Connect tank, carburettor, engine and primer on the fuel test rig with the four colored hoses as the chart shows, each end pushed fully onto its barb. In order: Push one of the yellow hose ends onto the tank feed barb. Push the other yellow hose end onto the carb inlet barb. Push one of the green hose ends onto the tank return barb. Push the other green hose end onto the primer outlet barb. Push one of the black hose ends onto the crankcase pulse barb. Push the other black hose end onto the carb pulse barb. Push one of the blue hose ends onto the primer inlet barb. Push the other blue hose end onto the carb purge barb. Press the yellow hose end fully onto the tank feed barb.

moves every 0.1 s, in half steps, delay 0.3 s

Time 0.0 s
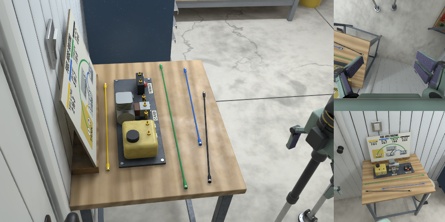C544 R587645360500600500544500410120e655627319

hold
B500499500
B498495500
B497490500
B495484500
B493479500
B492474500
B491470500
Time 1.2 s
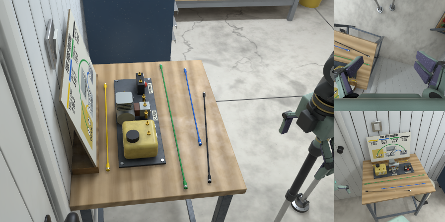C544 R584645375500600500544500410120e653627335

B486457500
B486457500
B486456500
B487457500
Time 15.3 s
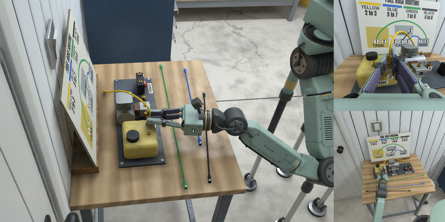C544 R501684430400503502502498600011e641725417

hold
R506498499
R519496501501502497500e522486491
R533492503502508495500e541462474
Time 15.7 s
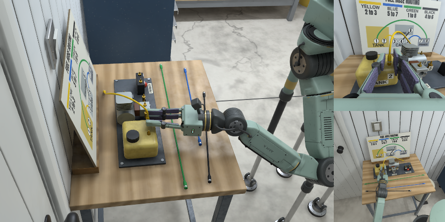C544 R501685430400503502502498600020e642725417

R547488507506516490500e559428453
R547486511510524485500e563392435
R534486518515530481500e550358424
R521488518517530480500e536338427
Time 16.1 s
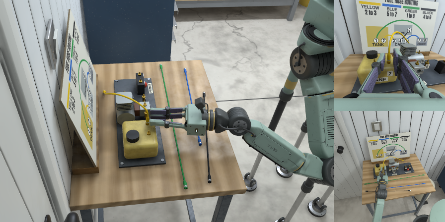C544 R506684431400505506506496600020e650717412

R514490518517528482500e520348444
R508490514519528481500e495408469
R500488518524532481500e471490488
R496484527533538480500e450548499
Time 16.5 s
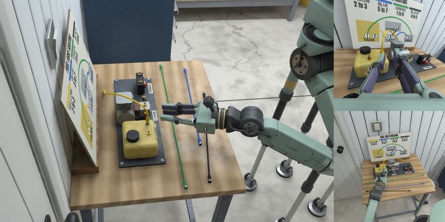C544 R513681434405516527524484596020e658687398

R493482533544542481500
R487478536554538483500
R479476538564528484500
R471478540566512488500
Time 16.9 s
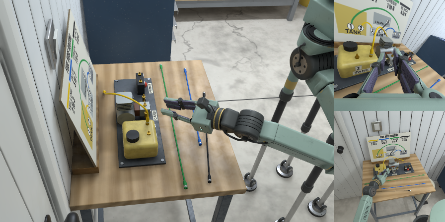C544 R513678439418521553542461582020e648692397

R466478538561490488500
R467480536556472486500
R472484528545462487500
R478488523536460490500
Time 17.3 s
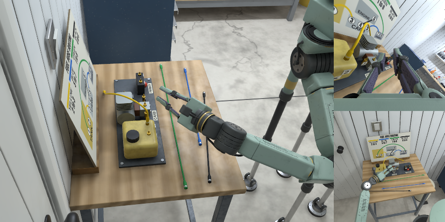C544 R508673447428500570547426548020e637703401

R487490518526464493500
R491490516522466495500
R490492515522466495500
R490494510518468495500
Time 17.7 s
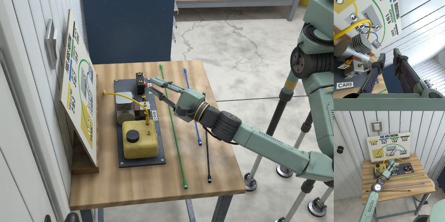C544 R502670453413488547530410532020e640688394

R492498506512476496500
R496498505508484498500
hold
hold
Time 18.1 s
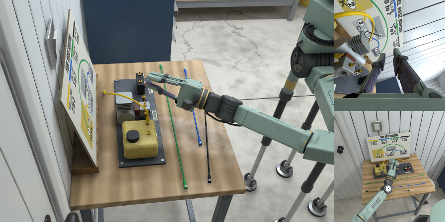C544 R500668455404486524520405524020e632663390

hold
R492502506498496496500
R482504509500492491500
R466508518501484486500
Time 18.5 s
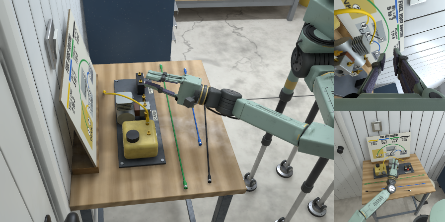C544 R499668456403486519518404523020e630662390

R452514525502478478500
R438520533502472470500
R429524538501468463500
R424526540500468462500
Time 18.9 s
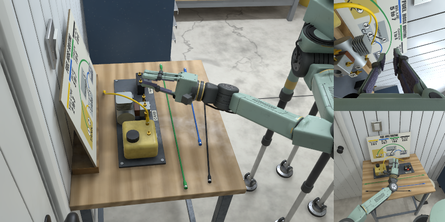C544 R494670458401493511509403523020e616650392

R425530542500468457500e370458576
R429532540498470454500e383478578
R434534542498470449500e386500583
R444534543497472447500e394502590
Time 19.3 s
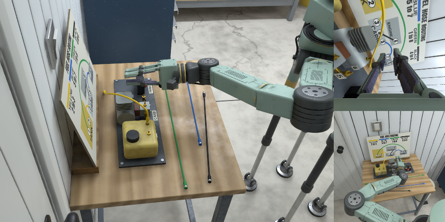C544 R479675466402519489479405521020e587636406

R455536542496472446500
R466530538494472446500
R477528537494474446500
R486526533493476449500
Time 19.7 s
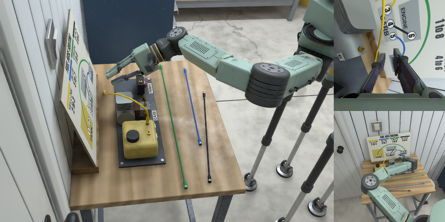C544 R466682475420552469442420515020e565635425

R491524530494476454500
R493522526494478458500e452514609
R495522521493480461500e463514606
R496520514493484470500
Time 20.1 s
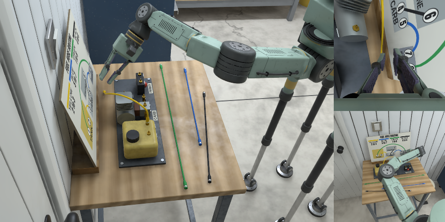C544 R461688482453575454414448504020e550637447

R498520508495488478500
R497516499497492486500
R498514496498496492500
R498508496
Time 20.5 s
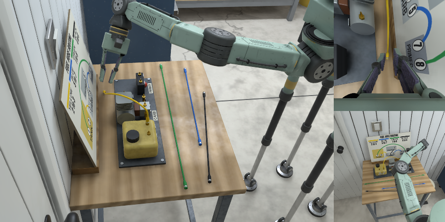C544 R460693486480582446404472493020e544641466

hold
hold
R500500500
hold
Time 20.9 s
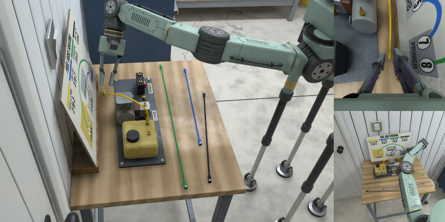C544 R460695486486582444403478491020e543643469

hold
R503502496500504500506
R504506495500508500500
R502510492500508500500
R502512492499506498500
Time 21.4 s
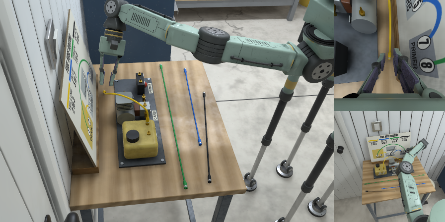C544 R460695485485582444403477492020e543643468

R500512491497504499500
R499510494
R500506496
hold
